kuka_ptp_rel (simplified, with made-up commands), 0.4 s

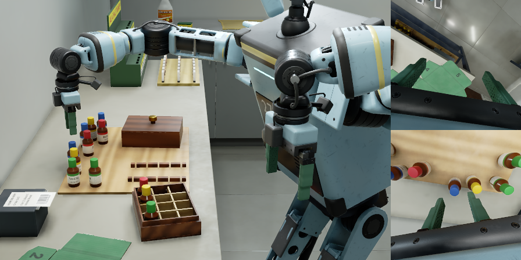R joints 116 44 -104 65 99 -84 18, 598 -390 140, 0 0 -100, -4 100 0, 45. L joints 30 126 -3 127 124 -76 29, 313 399 283, 0 0 -100, 0 100 0, 110. Torso joints 463. Base. Camera 818 1233 761, -33 -87 -37, -93 36 0

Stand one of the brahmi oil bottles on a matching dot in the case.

R: PTP_REL {A1 -1.08, A2 -0.06, A3 0.07, A4 -0.35, A5 -0.34, A6 0.90, A7 -0.24}
L: PTP_REL {A1 -0.07, A2 0.02, A3 0.06, A4 -0.02, A5 0.01, A6 0.01, A7 0.01}
